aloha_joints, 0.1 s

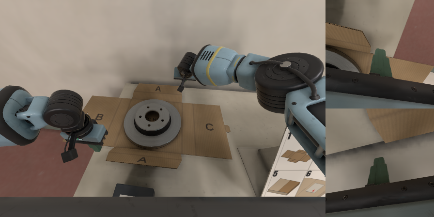R joints 116 5 -123 47 -100 46 -116, 760 -117 89, 59 -7 -81, 12 99 0, 0. L joints 105 58 -93 130 82 -86 67, 367 235 90, -4 0 -100, 10 99 0, 0. Torso joints 431. Base. Head 0 50. Camera 178 0 536, 64 0 -77, 0 -100 0
[1.827, 1.005, -1.622, 2.263, 1.426, -1.499, 1.161, 0.00, 2.024, 0.085, -2.149, 0.827, -1.738, 0.795, -2.030, 0.00, 0.431, 0.000, 0.000, 0.000, 0.000, 0.873]

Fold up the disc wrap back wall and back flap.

[1.801, 0.999, -1.623, 2.370, 1.442, -1.529, 1.272, 0.00, 2.008, 0.044, -2.137, 0.767, -1.726, 0.804, -2.052, 0.00, 0.431, 0.000, 0.000, 0.000, -0.001, 0.873]
